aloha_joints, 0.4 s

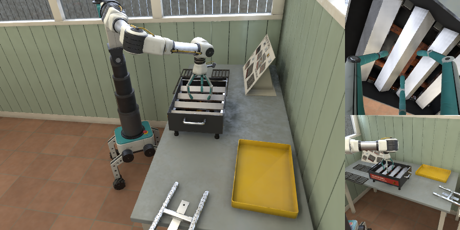R joints 54 87 -72 95 -94 72 -53, 400 -508 136, 0 0 -100, -48 -88 0, 92, tips 0 -52 199, 45 26 199, -45 26 199. Torso joints 456. Base. Camera -56 -1719 908, 19 80 -57, 96 -28 -9
[0.938, 1.512, -1.250, 1.650, -1.635, 1.261, -0.924, 0.52, 0.000, -0.052, 0.199, 0.045, 0.026, 0.199, -0.045, 0.026, 0.199, 0.456, 0.000, 0.000, 0.000]

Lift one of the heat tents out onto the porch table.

[0.910, 1.495, -1.266, 1.631, -1.646, 1.215, -0.923, 0.52, 0.000, -0.053, 0.199, 0.046, 0.026, 0.199, -0.045, 0.027, 0.199, 0.456, 0.000, 0.000, 0.000]
